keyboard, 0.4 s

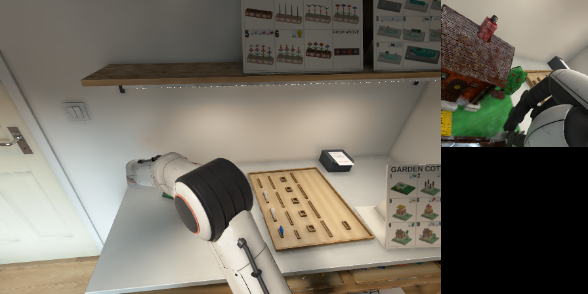R -111 650 614, 22 97 5, 75 -20 63, 0, tips 22 71 172, 31 87 175, 7 49 112, -13 47 96, -28 49 86. Base. Camera 704, 0 54 84, 100 0 0

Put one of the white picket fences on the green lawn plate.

> d3 f4 s1 i2 j4
